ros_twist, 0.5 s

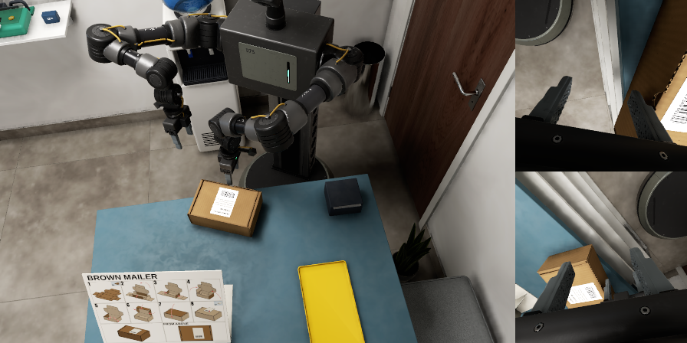R 414 -228 212, 14 13 -98, -99 -1 -14, 70. L 411 -50 63, 11 2 -99, 98 15 11, 70. Base. Camera 1152 493 1489, -46 -27 -84, -40 91 -7

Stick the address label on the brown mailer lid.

right_twist: {linear: {x: 0.000, y: 0.000, z: 0.000}, angular: {x: 0.00, y: 0.00, z: 0.00}}
right_gripper: {position: 0.070}
left_twist: {linear: {x: 0.069, y: 0.011, z: -0.007}, angular: {x: 0.00, y: 0.00, z: 0.00}}
left_gripper: {position: 0.070}
cmd_vel: {linear: {x: 0.000, y: 0.000}, angular: {z: 0.000}}
